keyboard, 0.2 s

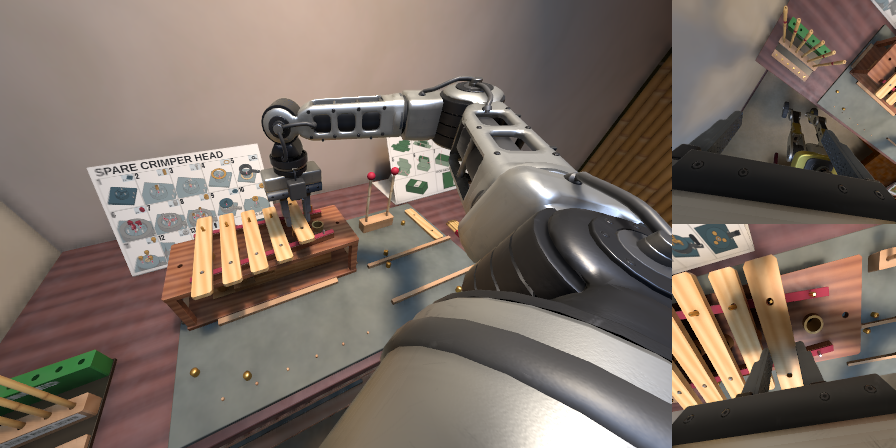R -88 320 400, 0 100 0, 92 0 39, 33. L -440 66 -63, 0 100 0, 70 0 72, 110. Base. Head -46 40. Camera 520, 0 64 76, 100 0 0

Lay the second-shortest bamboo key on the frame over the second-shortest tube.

R> f8 s1 x31
